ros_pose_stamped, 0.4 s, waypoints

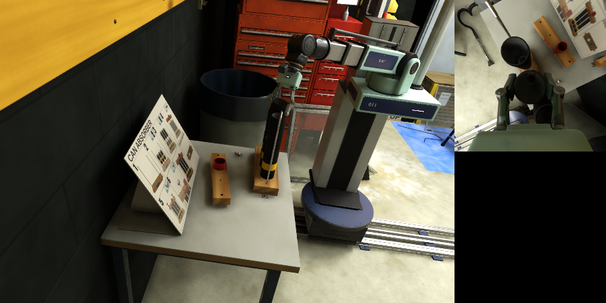R 515 -520 283, 44 -19 -88, -40 -91 -1, 51. Camera 1521 -625 731, -84 -5 -54, -12 99 9
pose: {position: {x: 0.5147, y: -0.5203, z: 0.2825}, orientation: {x: 0.948, y: -0.201, z: 0.244, w: 0.047}}
gripper: {position: 0.0509}

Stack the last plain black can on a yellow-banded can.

pose: {position: {x: 0.5141, y: -0.5239, z: 0.2776}, orientation: {x: 0.948, y: -0.197, z: 0.246, w: 0.049}}
gripper: {position: 0.0410}
